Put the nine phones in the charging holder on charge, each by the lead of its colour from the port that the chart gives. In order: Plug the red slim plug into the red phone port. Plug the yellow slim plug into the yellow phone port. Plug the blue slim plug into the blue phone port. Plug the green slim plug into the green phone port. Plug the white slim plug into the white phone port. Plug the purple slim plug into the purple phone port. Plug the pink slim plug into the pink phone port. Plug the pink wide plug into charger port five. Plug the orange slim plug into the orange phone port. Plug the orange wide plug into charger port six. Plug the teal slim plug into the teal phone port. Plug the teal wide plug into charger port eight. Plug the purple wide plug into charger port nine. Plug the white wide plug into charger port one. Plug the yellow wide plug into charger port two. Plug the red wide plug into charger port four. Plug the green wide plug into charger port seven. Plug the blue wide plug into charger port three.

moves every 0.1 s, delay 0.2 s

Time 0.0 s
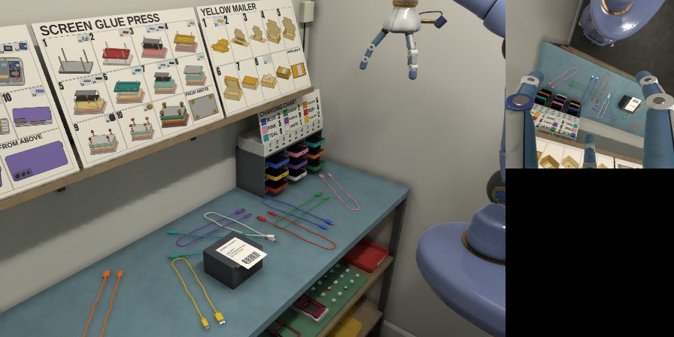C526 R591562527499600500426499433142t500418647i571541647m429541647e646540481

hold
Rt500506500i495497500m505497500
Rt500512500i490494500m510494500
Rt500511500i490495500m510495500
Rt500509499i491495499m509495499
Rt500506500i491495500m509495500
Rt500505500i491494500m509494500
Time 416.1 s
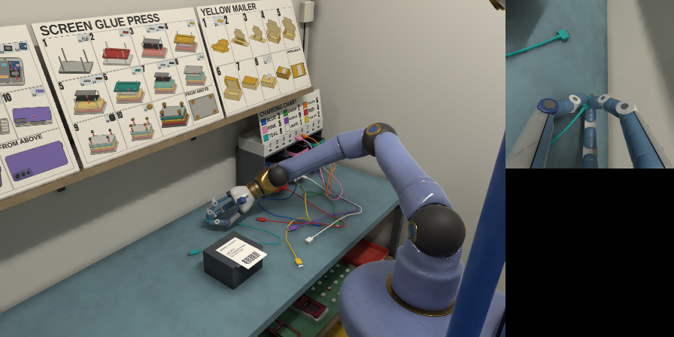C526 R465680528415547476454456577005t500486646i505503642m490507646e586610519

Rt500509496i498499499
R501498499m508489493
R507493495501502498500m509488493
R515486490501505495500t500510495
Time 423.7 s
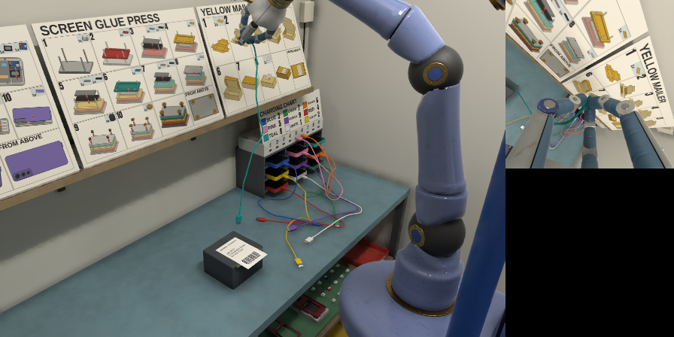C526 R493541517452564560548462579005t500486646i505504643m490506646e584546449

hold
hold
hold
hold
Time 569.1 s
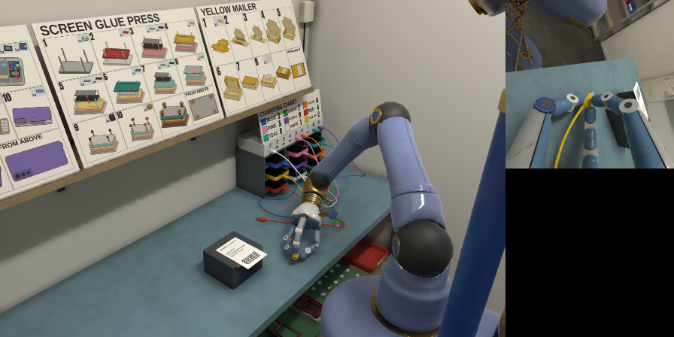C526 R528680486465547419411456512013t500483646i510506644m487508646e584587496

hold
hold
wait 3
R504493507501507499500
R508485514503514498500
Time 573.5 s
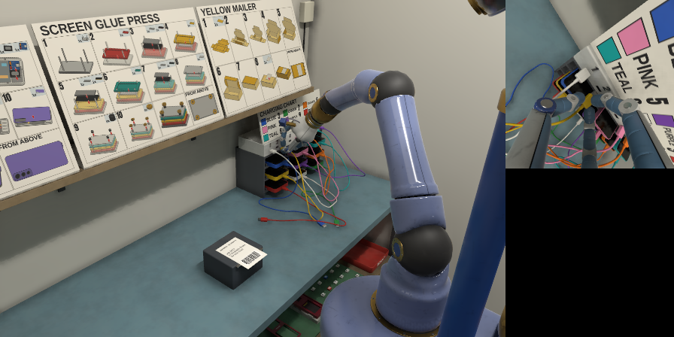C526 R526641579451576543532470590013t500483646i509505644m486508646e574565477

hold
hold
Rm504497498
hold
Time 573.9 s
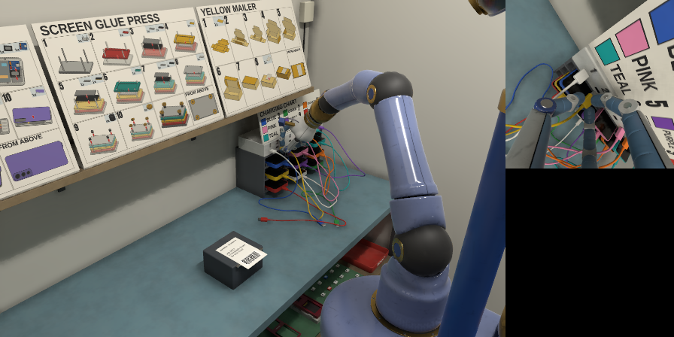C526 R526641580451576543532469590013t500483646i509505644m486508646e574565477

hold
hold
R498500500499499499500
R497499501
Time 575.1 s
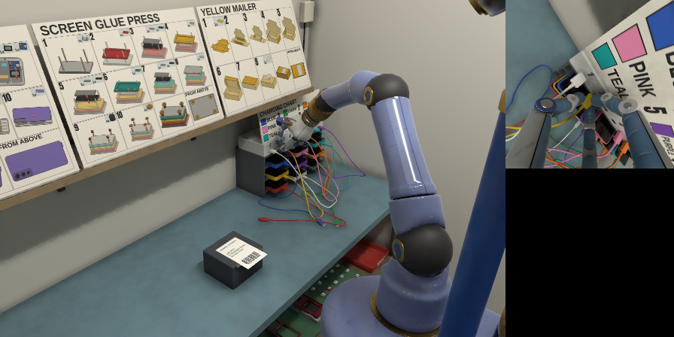C526 R524641581451577542531470590013t500483646i509505644m486508646e573567479

Rt500505498i498498499m507496497
Rt500506497i497498498m508495496
Rt500507497i496498498m509494495
Ri496498498m509493495
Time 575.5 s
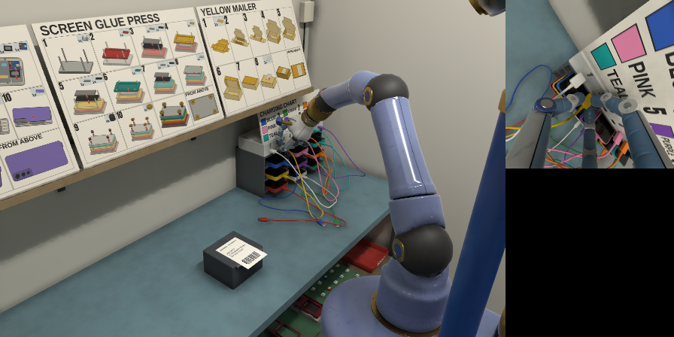C526 R524641581451577542531470590012t500483646i508504644m487508646e573567479

Rt500508497m509493495
hold
hold
R499501500501500502500t500510495i496498497m513490492
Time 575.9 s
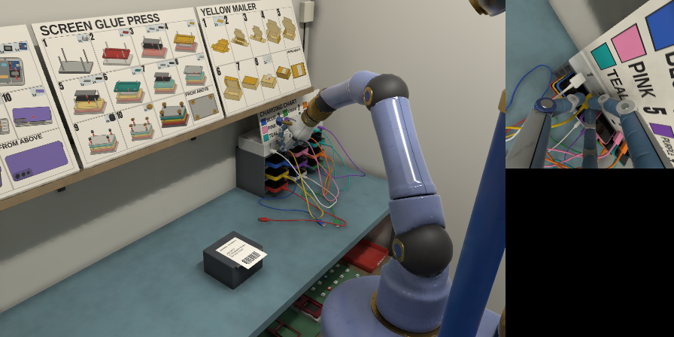C526 R524641581451577542531470590008t500484646i504502642m488508646e573567479

R499501500503500504500t500511495i495497497
R499501500505500505500t500512494i495497497m514489491
R498501500505500505500i497498499m514488492
R498501501504500505500
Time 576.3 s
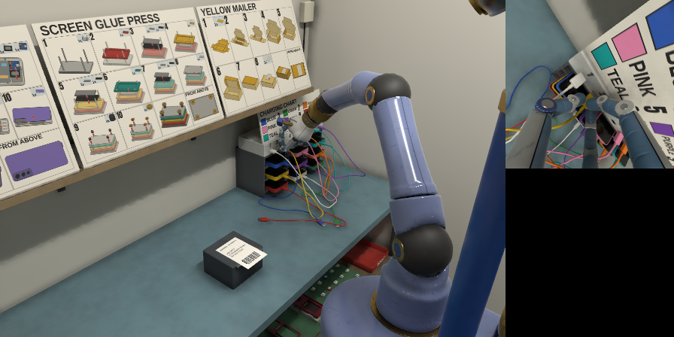C526 R525641581449573544532468589005t500485646i502501640m488509645e576566478

R498500501503500504500
R498500501502500502500
Ri498499499m514487491
hold
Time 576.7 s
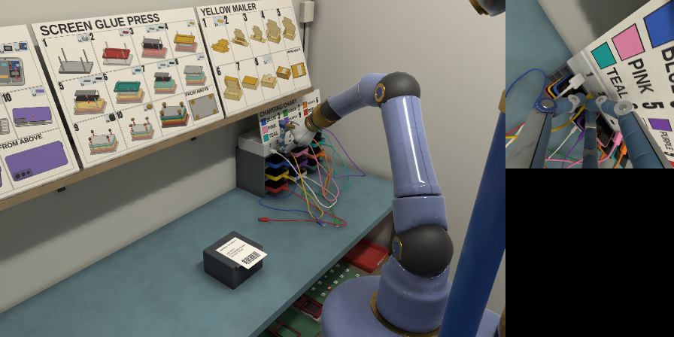C526 R525641581445568548534466587005t500485646i501501640m488509646e579565478

R497500501
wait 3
Ri498500499m514486490
hold
hold
R497500501501500502500t500516492i493497495m519483485
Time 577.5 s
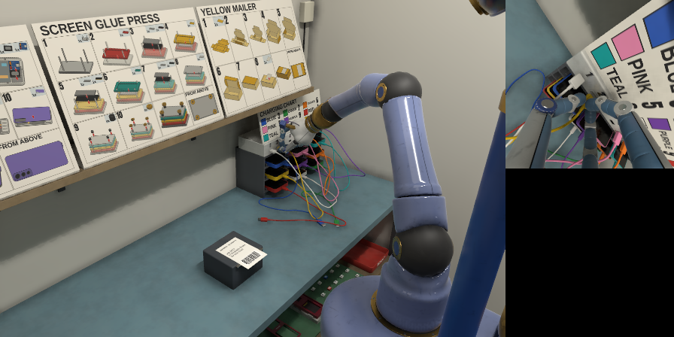C526 R525642581445568549534465587005t500485646i501501640m488508646e579565478

R496500502502500503500t500517491i492497494m520482484
R496501503503500503500t500518491m521482484
R495501503503499503500t500518490i494498496
R494501503502499502500i496498498
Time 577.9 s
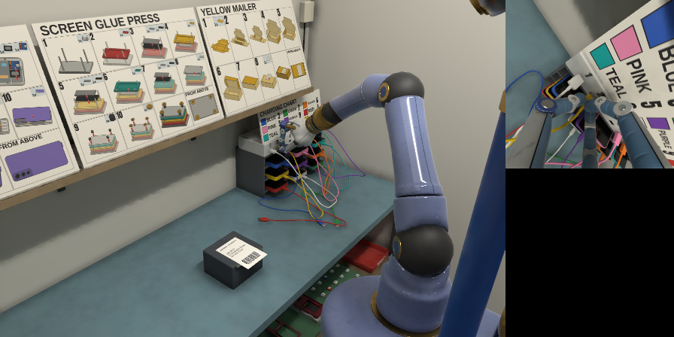C526 R524641581443565551536464586004t500485646i499500638m488507646e582566479

R494501504502500502500
R494501503
R494501503
Ri497499499m520481484
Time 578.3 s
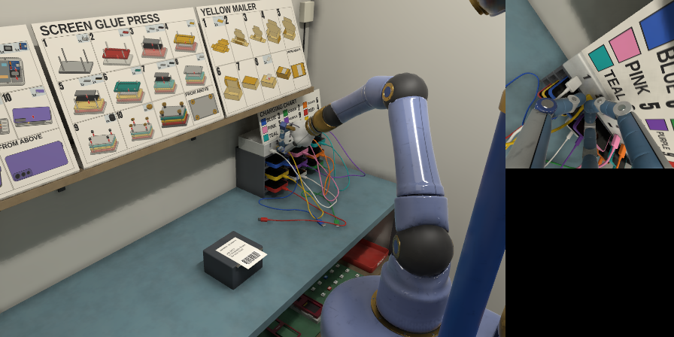C526 R524641582441562552536463585005t500485646i499500638m488507646e583566480

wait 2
Rt499518490i498499500
hold
R494502503t499519490i499500500m521481483
hold
Rt499519490i500500501
hold
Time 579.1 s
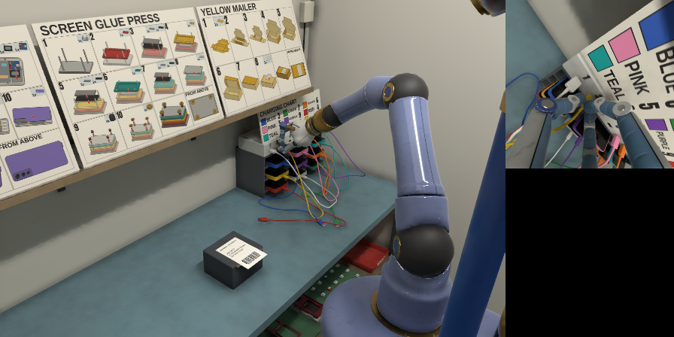C526 R523641582441562552536463585005t500485646i498500638m488507646e583566480

hold
R497501502t499516492i504502504m518482486
R499501500t499511495i505503504m513489491
R499500500t500504499i501501501m504495498
Rt500499500i498499497m499499500
Rt500499500i498499497m499500500
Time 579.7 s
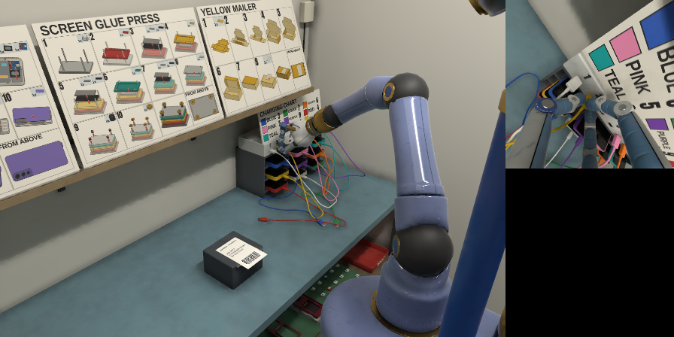C526 R524642582441562552536463586006t500484646i502501641m488508646e584566479

Rt500498499i500500498m499500499
Rt500498499i502501500m498500499
Rt500497500i503502501m497501500
Rt500498500
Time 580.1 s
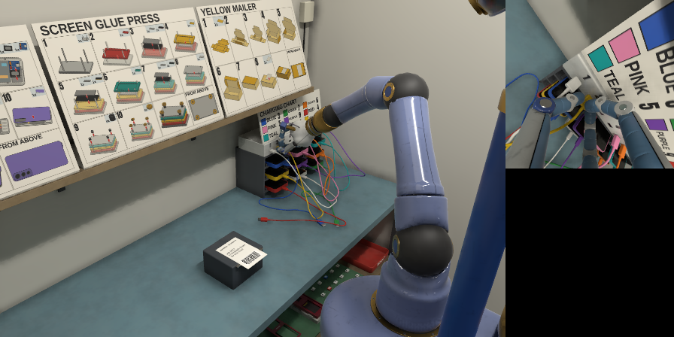C526 R523641582441562552536463585008t500482646i501501638m485509646e584566479

Rt500501500
Rt500501500i507504503
R501500499t500500501i510505505
R503500498t500498501i511506506m499501501
R505500496i509505504
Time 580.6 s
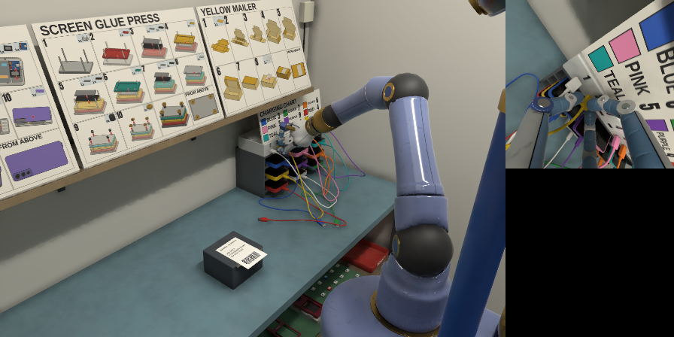C526 R523642582441562552536463585014t500481646i506504641m483510646e584566479

R506500495i506503502
R507500494i504502501m499500500
R507500493
R507499494i502501501
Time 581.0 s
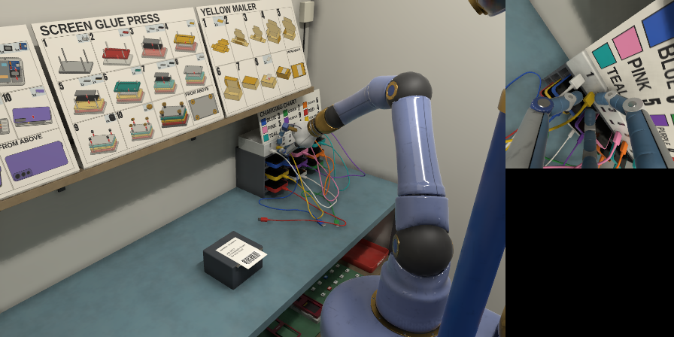C526 R526642580441562552537463585024t500479647i516509646m482511647e586565478

R505500496
R503500497
hold
hold
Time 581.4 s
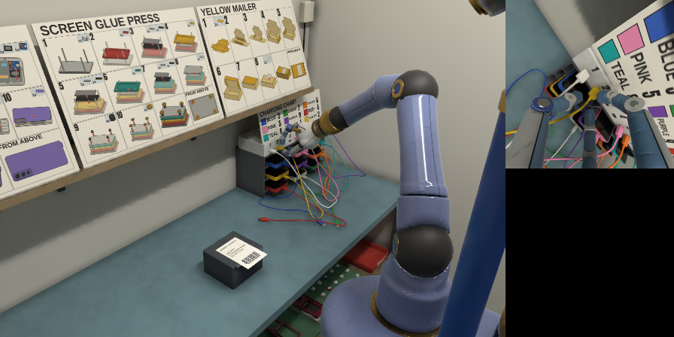C526 R528642578441562552537463585026t500479647i518510646m482510647e588564476

hold
R500500500
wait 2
R507494493499498498500m501500500
R513487483498497496500
R514484469496494493500
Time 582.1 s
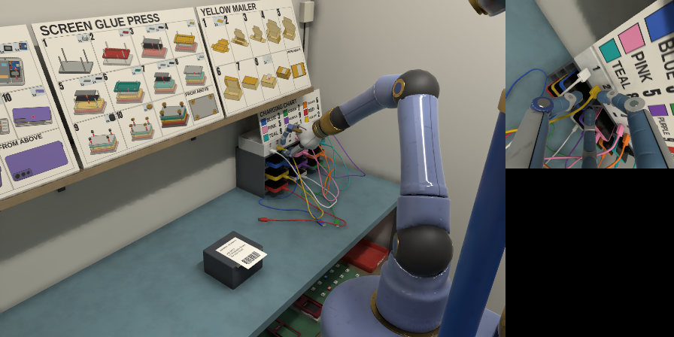C526 R529641577441562551536463586026t500479647i518510646m482510647e588563475

R509487459494490489500
R497499455492487487500
R483511454491486486500
R475517455491486485500
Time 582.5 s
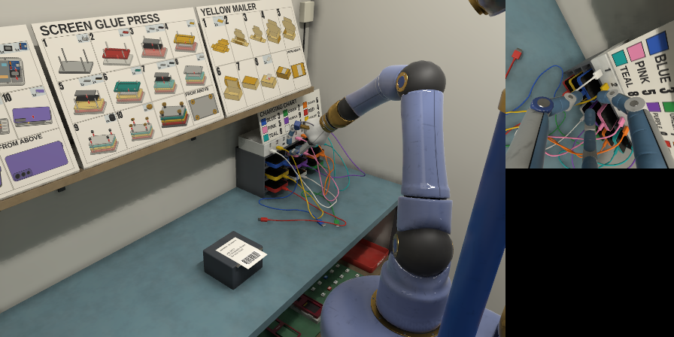C526 R533636562444572541521465591026t500479647i518510647m482511647e584555464

R473519457492486484500
R473528464492485482500
R474537474492485481500
R477546488493487481500
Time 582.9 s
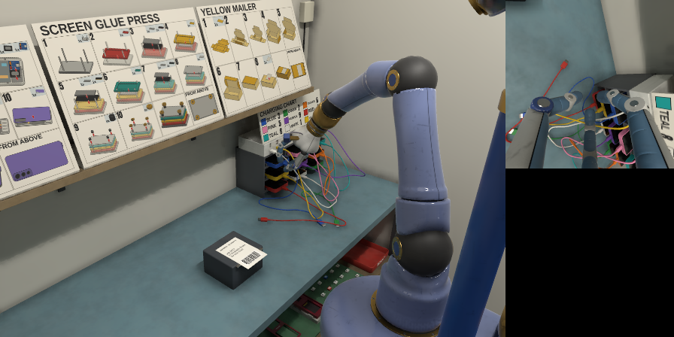C526 R522644542455587520494475597026t500479647i518510647m482511647e574554462

R480549499495488482500
R483545504497490484500i499500500
R487539504498492486500
R490529503499494490500
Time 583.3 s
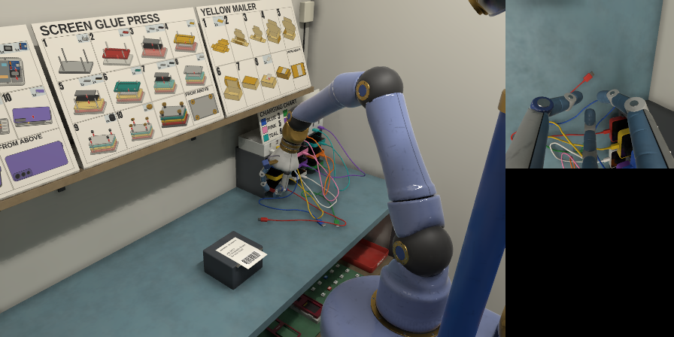C526 R513665538479598504469489595026t500479647i518510647m483511647e559566474

R493520503500496493500
R496511501500498496500
hold
hold
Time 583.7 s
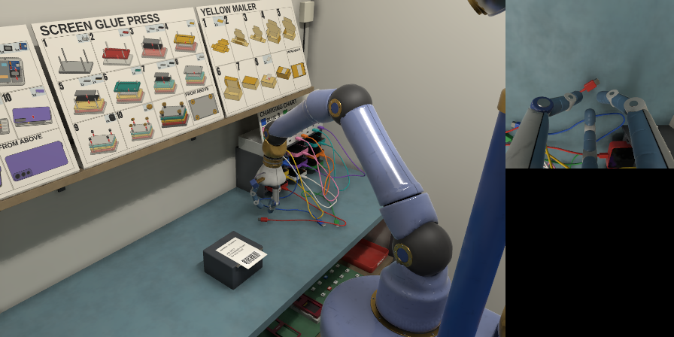C526 R509677539493600501461496592025t500479647i518510646m483511647e551574478

hold
hold
hold
hold
R498503498500499498500
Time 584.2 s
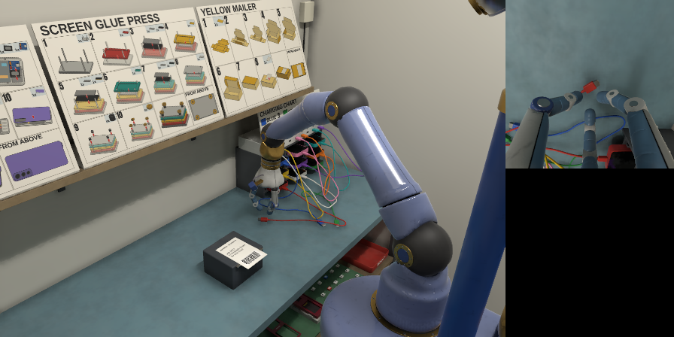C526 R509677539493600501461496592025t500479647i518510646m483511647e551574478

R495507496500499496500
R494509496
R496509497500500498500
R499510499
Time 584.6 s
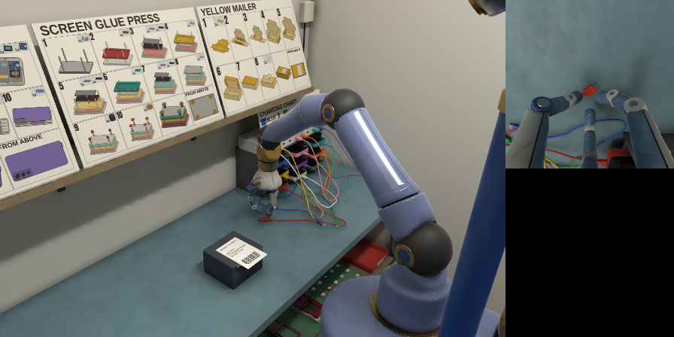C526 R507680538497600501460498591025t500479647i518510646m483511647e548575478

R499511500
R500510500
R500507500
R500504500
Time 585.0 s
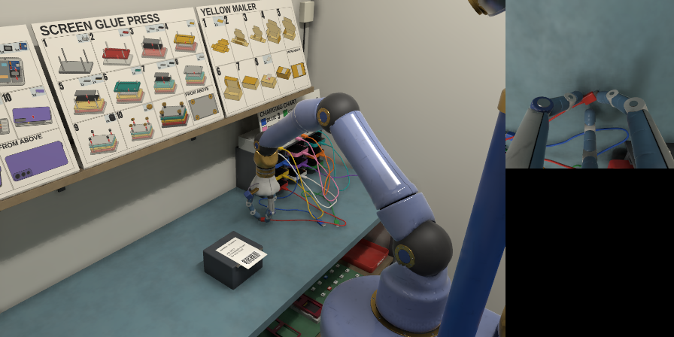C526 R507684537498600501460499592025t500479647i518510646m483511647e547578479

hold
Ri501500501
hold
Rm499500500
R501502499
R500503499
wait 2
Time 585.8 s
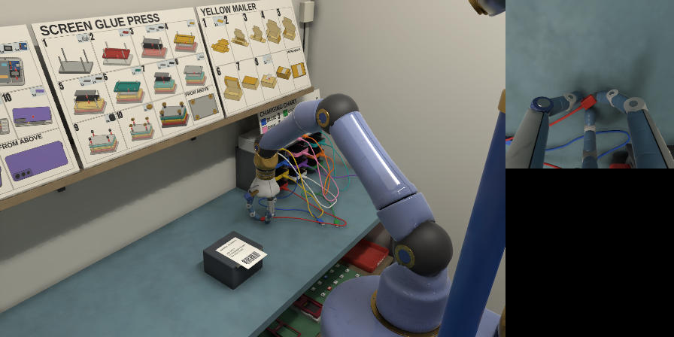C526 R507685537498600501460498591025t500479646i518510647m482511646e547578480

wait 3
Rt500504500m504497500
hold
R501503499499500503500t500505500
R502502499500500509500t500499500m504498500
R503502499501500518500t500500499i498498499m501499500
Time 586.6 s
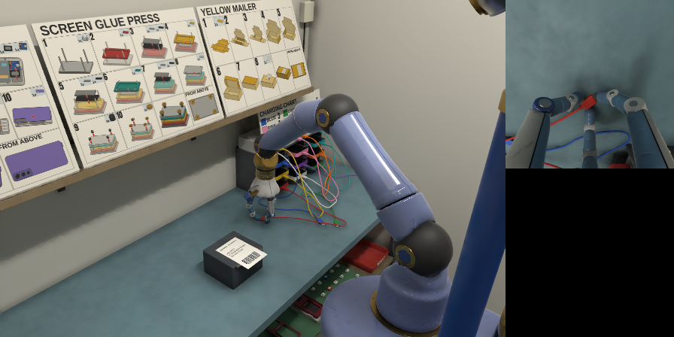C526 R507685537497600501460498591022t500482646i518511647m485509646e548578480

R503503499502499525500
R504504498502499529500i498499499
R504505498502500531500t500500501m499499500e579510526
R504506498502500532500
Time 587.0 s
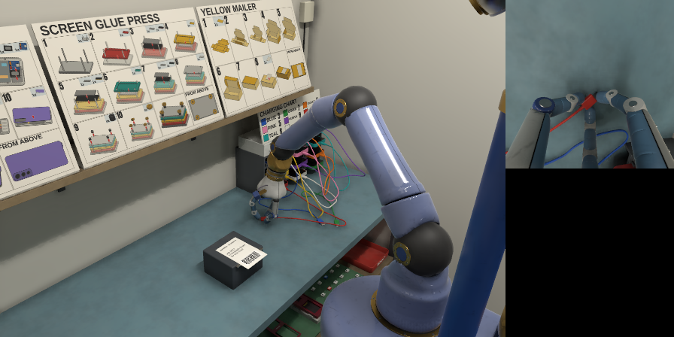C526 R508685537469595503462484591019t500483645i517509646m487509646e566573484

R504506499503499532500
R503505501503499530500
R502505502502500527500
R501504501502500522500
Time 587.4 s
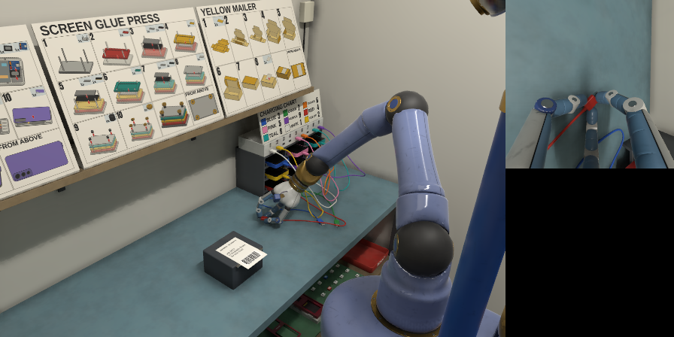C526 R509685536431572507473465590017t500487644i516509646m487512646e604589494

R501503501502500516500
R500503501501501510500
R500502500501501505500m500497500
R499502500m499497500
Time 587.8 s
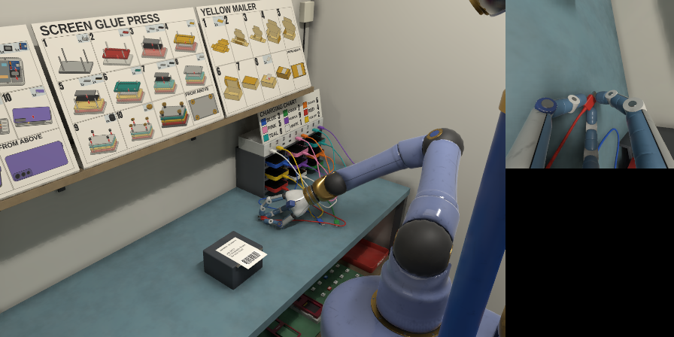C526 R510685537414550509484457589018t500485645i516509646m487511646e622610494

hold
hold
Rt500502499i496498498m503495498
Rt500505498i492495496m507493496
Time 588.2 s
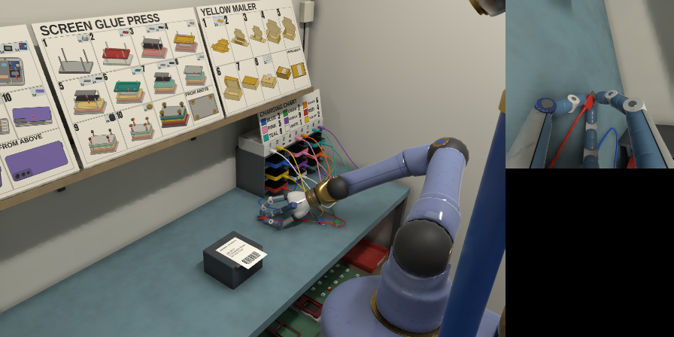C526 R510685537412547510486455588018t500485645i516509646m487511646e623611494

R499499500t500506497i491495495m508492495
R499494500i493496497m508492495
R499488500t500505498i498499500m505493497
R500486500t500503499i503502502m501495499
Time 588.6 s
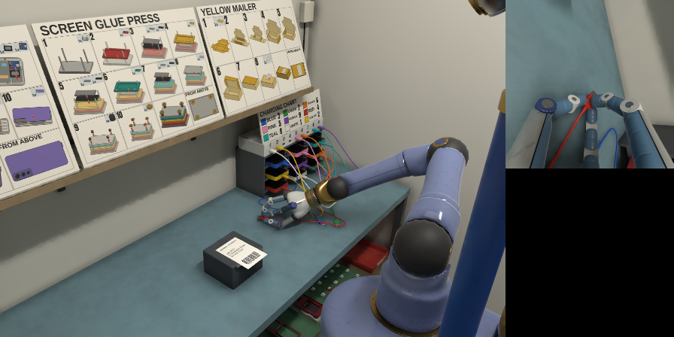C526 R509683537412547510486456588009t500486645i507504642m489511645e623610494

R500490500t500502500i505503503m500495500
Rm500495499
Rt500503499
Rm502497498
